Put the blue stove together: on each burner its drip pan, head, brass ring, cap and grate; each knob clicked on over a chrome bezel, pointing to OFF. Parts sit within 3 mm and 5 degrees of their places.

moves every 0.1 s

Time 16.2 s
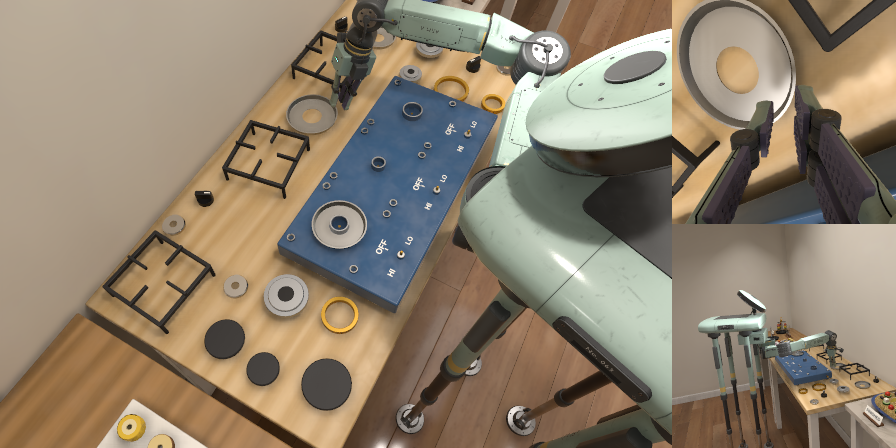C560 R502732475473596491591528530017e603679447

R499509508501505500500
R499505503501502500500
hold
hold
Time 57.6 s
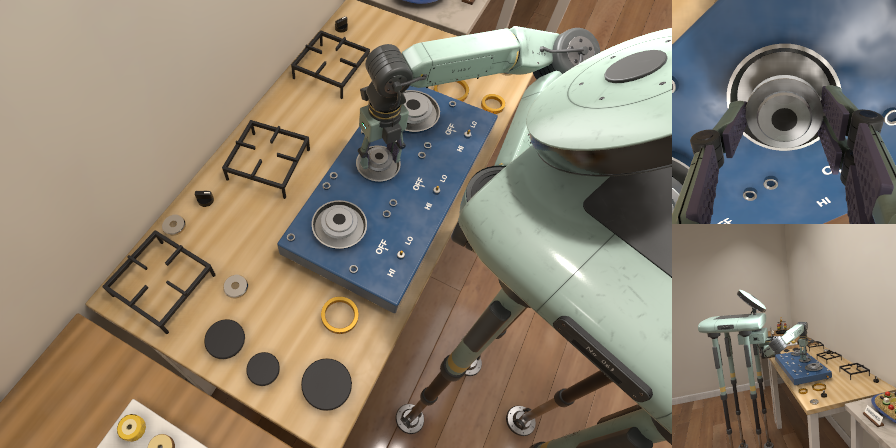C560 R524720420500600500591500541058e611670440

R500506499
R500505499
R499504499
hold
hold
R500500500500500500500
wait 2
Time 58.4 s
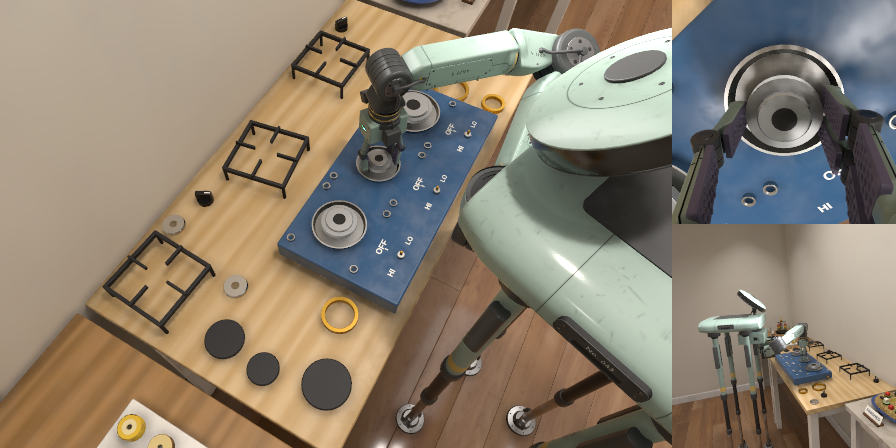C560 R524722420500600501591500541058e611671440

hold
R500500500500500500514
hold
hold
hold
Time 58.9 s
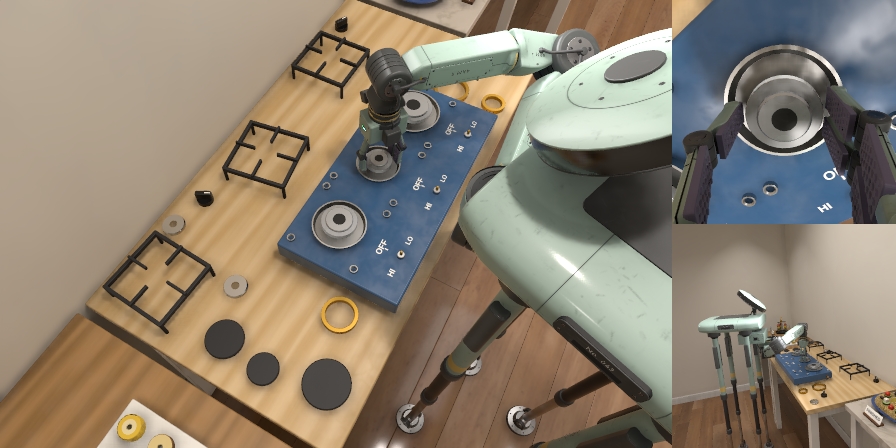C560 R524722420500600501591500541069e611671440

hold
hold
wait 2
R500496499500500500536
R500490500
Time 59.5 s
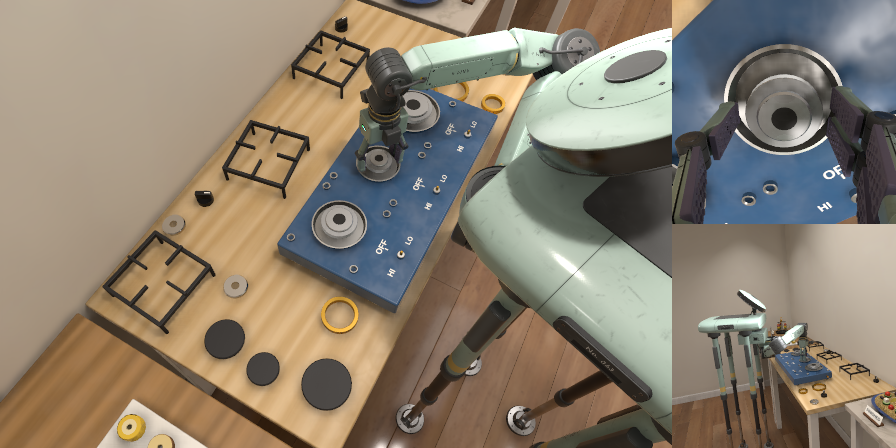C560 R524721420500600501591500541072e611671440

R503483505
R509478513
R518482526
R527491538
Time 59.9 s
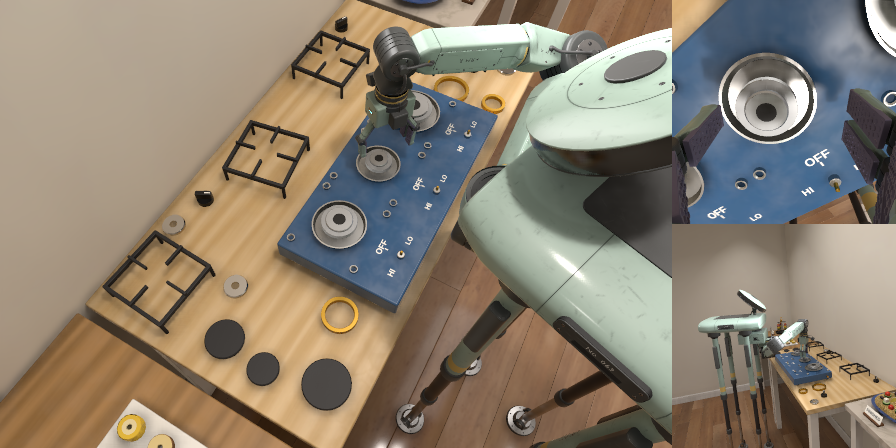C560 R528713426500600501591500541100e616671438

R532497545e530516487
R535500548e530506480
R536501549e526499478
R535500549e521495479
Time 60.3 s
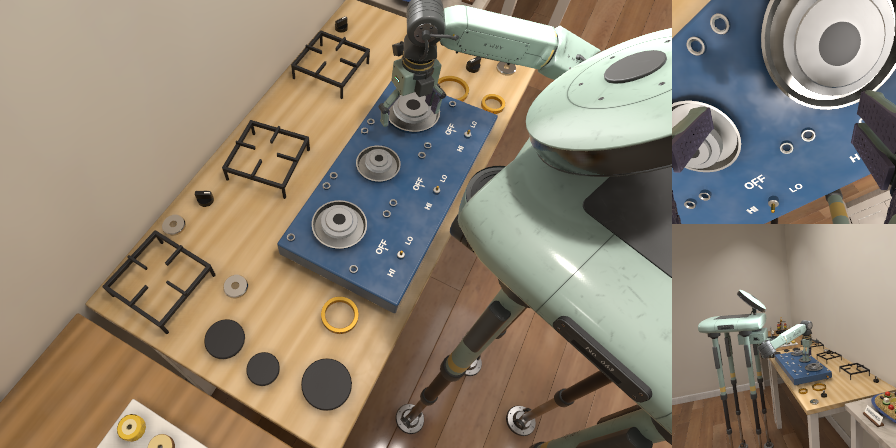C560 R543712447500600500591500541108e629675430

R535501549e515499485
R536502551
R535506549e507499492
R534510548e506496492
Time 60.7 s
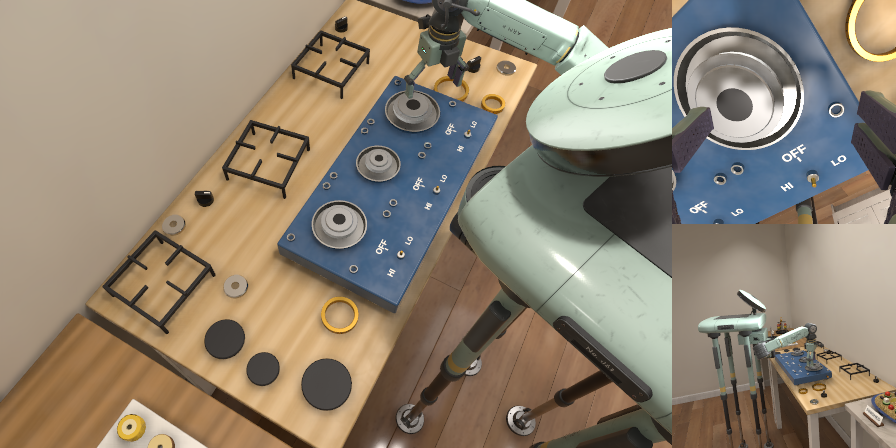C560 R558713468500600499591501541108e634676425

R533515547e504505498
R532522545
R528528540
R522532532
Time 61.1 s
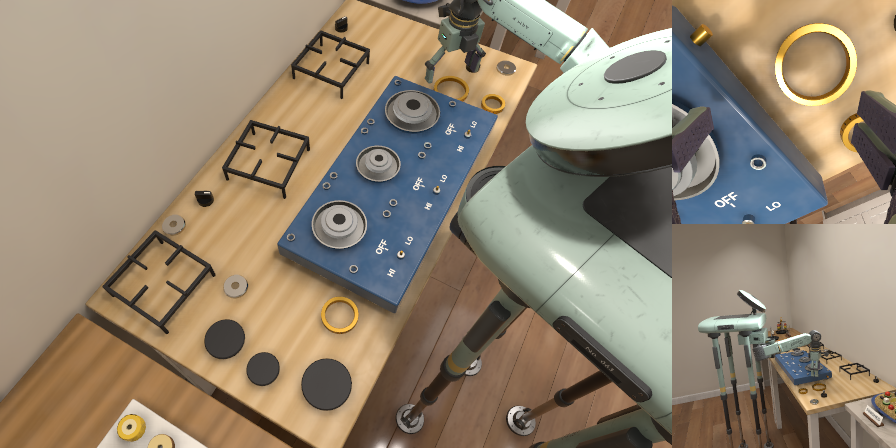C560 R572722487500600499591501541108e635680426

R513533520
R507533511
R503525505
R501514502
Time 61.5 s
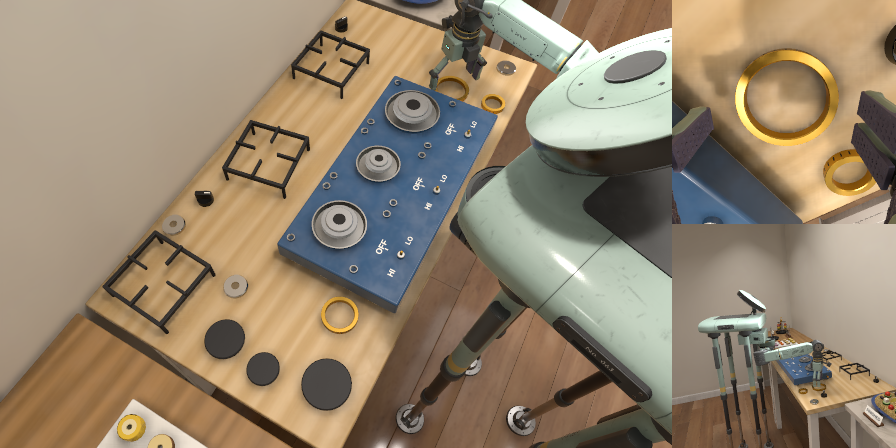C560 R576735493500600500591500541108e636687427

R500507500500500500500
hold
hold
hold
